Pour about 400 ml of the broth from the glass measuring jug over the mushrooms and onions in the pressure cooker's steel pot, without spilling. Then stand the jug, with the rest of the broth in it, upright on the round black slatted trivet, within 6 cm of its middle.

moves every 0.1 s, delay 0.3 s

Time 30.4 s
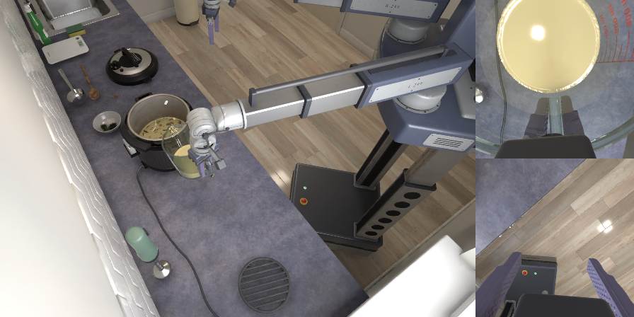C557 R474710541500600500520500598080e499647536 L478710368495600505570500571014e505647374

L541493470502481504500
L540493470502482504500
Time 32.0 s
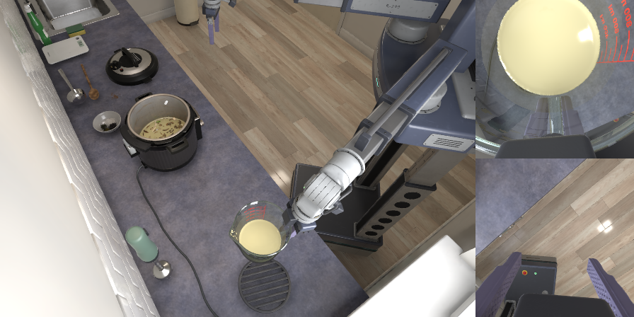C557 R474710541500600500520500598080e499647536 L534709318481598496473499596014e564647340

L506494492499495501500
L504494496499497501500
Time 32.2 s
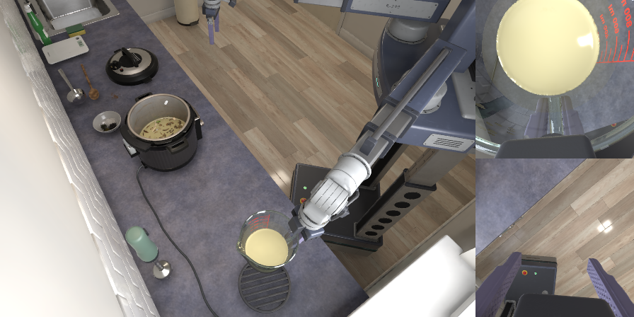C557 R474710541500600500520500598080e499647536 L537709314481598494464499593014e566647337

hold
L501494501498499502500
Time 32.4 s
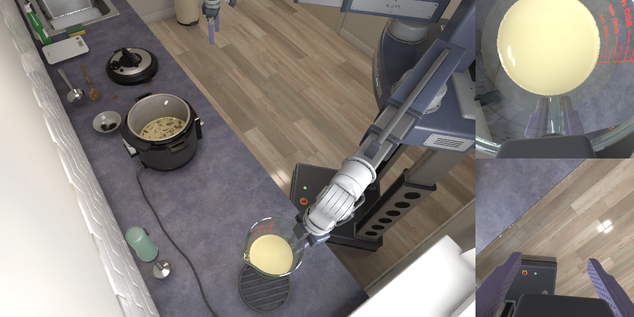C557 R474710541500600500520500598080e499647536 L539709311481598493459499591014e567647335

hold
hold
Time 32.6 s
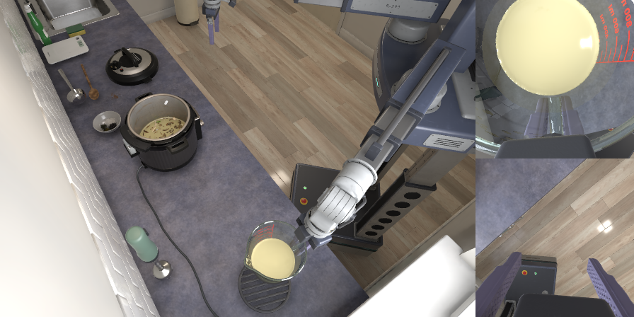C557 R474710541500600500520500598080e499647536 L540709309482598493457499590014e568647334

L501494501
R501499501 L501495501498500502500
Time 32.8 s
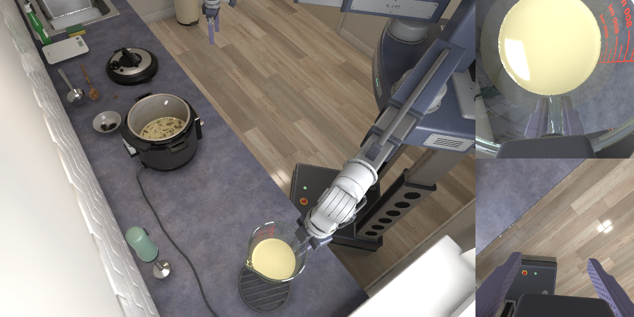C557 R474710541500600500520500598080e499647536 L540709309482598492456499590014e568647334

R501503501e500504500 L501499501e501504502
R501508501e500509500 L501504501e501509501
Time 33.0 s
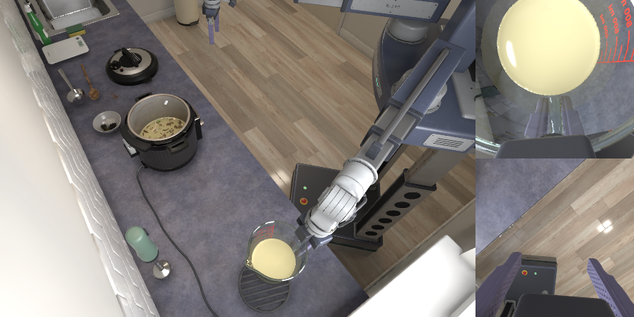C557 R474710541500600500520500598080e499647536 L540709309481598492456499590014e568647334

R501514502e500515500 L501510501e501515500
R501519501e500519500 L501516501e501519500
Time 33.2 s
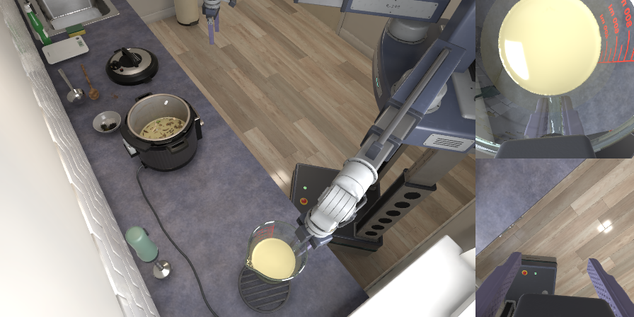C557 R474710541500600500520500598080e499647536 L540709309481598491456500590014e568647334

R501524501e501522500 L501520501e500522500
R502529501e501524500 L501525502e499524499
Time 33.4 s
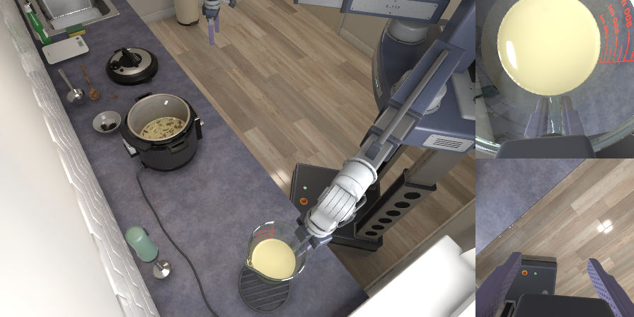C557 R474711541500600500520500598080e499649536 L540710309481598491456500590014e568649335

R502530502e500524500 L501526502e499524499
R501530502e500524500 L501526501e499524499
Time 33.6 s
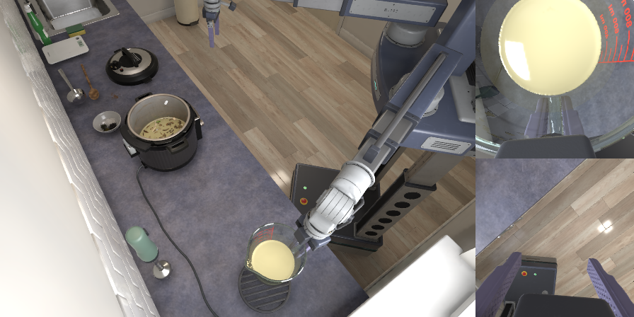C557 R474715541500600500520500598080e499652536 L540714309481598491456500590014e568652335

R501530502e500524500 L501526501e500524499
R501529501e500524500 L501525501e501524500
